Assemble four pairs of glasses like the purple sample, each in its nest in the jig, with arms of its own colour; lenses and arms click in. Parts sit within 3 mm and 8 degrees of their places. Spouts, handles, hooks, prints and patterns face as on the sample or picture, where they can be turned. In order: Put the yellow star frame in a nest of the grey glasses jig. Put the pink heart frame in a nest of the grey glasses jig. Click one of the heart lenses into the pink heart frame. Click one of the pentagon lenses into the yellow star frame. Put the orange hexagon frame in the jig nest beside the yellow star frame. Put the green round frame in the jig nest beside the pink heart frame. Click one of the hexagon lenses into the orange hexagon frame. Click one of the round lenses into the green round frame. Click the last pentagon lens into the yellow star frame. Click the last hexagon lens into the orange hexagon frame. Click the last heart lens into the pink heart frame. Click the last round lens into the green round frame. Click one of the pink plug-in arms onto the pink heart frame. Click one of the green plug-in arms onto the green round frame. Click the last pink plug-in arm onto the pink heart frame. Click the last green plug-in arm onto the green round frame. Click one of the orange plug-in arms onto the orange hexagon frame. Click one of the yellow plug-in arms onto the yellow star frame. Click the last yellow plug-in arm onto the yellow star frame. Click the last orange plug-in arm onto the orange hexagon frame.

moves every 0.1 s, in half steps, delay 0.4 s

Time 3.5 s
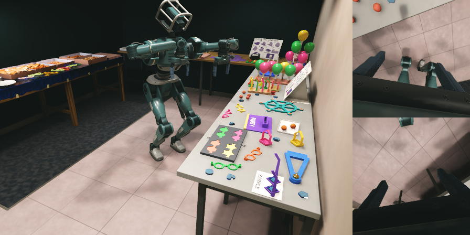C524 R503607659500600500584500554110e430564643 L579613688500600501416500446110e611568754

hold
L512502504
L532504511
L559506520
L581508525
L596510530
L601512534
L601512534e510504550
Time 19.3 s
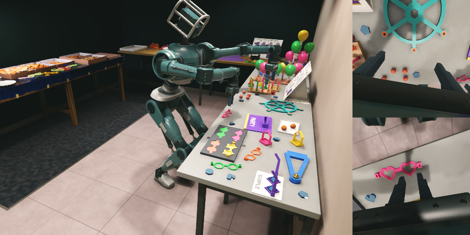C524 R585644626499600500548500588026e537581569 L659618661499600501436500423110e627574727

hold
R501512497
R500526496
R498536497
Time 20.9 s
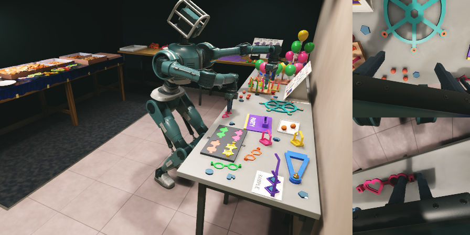C524 R586655628500600500548500588025e538587571 L659618661499600501436500423110e627574727

hold
hold
hold
R500478500
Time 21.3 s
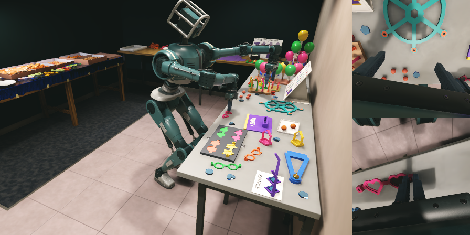C524 R586655628500600500548500588009e538587571 L659618661499600501436500423110e627574727

R500456496
R496434474500508500500
R493428450500520500500
R491436428500544500500e457458456
R489456417500568500500
R489474413500582500500
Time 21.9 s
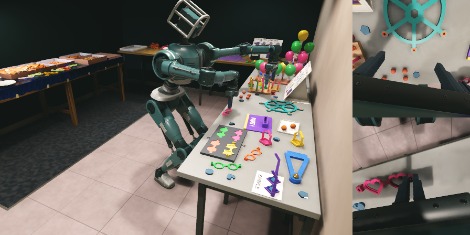C524 R585647626500600500550500587009e537582569 L659618661499600501436500423110e627574727

R487486414500586500500
R488492416500586500500
R487496414500588500500
R489498413500588500500
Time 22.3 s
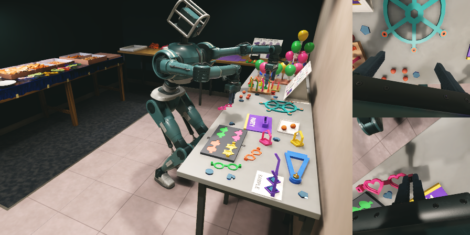C524 R584636609500600500583500556009e527576559 L659618661499600501436500423110e627573727

R489500413500588500500
R490502415498586501500
R488502416498586501500e464492484
R487502414500588500500
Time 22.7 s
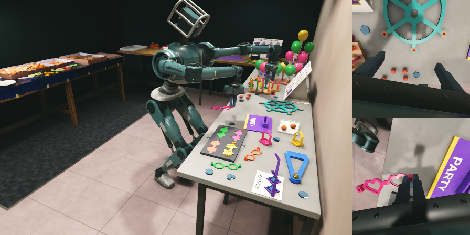C524 R581635591500600501600500495009e516576552 L659618661499600501436500423110e627573727

R489504413500588500500
R488508416500588500500
R488512416500588500500
R488514416500588500500
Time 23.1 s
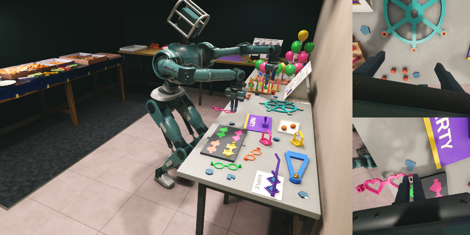C524 R579635573500600500577500436009e508575548 L659618661499600501436500423110e627574727

R488518416500586500500
R488520416498586501500
R488524416498582501500
R489526417499564498500
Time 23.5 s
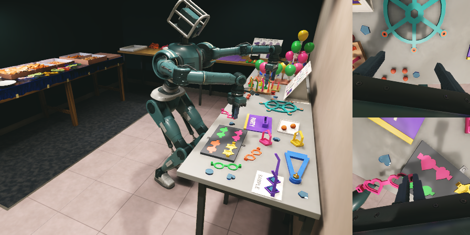C524 R577638554500600501522501402009e503577546 L659618661500600501436500423110e627573727

R489524425499540498500
R492520437498520501500
R493516455498506501500
R498508478
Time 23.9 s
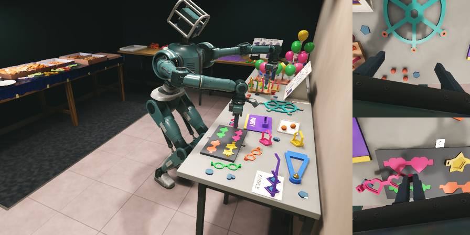C524 R576643537500600501465501406009e501580546 L659618661499600501436500423110e627574727

R499502491
hold
hold
hold
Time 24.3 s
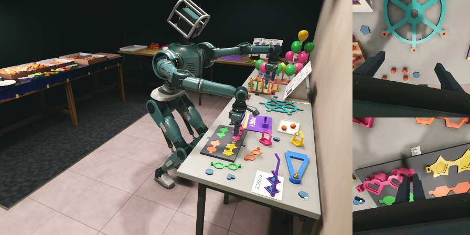C524 R574646526500600501457501410009e502582546 L659618661499600501436500423110e627574727

hold
R502512503502500499500
R503522505
R502526503
R500522500
R500516500
R500512500
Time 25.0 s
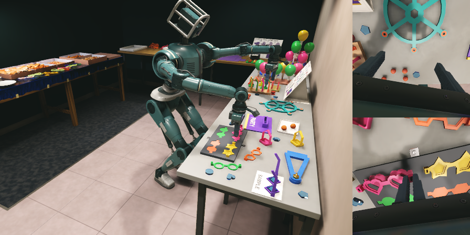C524 R575649527501600501457501410009e502583546 L659618661499600501436500423110e627574727

R500508500
R498508501
hold
hold
